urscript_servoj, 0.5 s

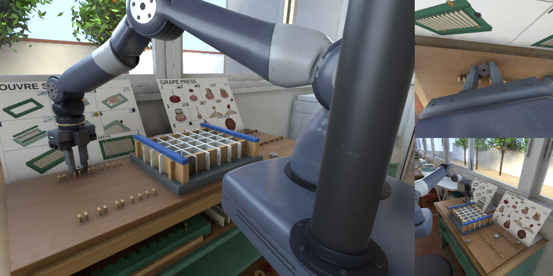R joints -43 77 37 0 66 4, 535 437 32, 0 0 -100, 62 -78 0, 27. Torso joints 513. Base. Camera -182 360 317, 87 -40 -29, -42 -91 2
servoj([-0.7441, 1.3429, 0.6412, -0.0019, 1.1544, 0.0703])
rq_move(192)
set_torso([0.513])
set_base([0.000, 0.000, 0.0000])

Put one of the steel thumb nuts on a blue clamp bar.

servoj([-0.7443, 1.2503, 0.6565, -0.0018, 1.2317, 0.0703])
rq_move(255)
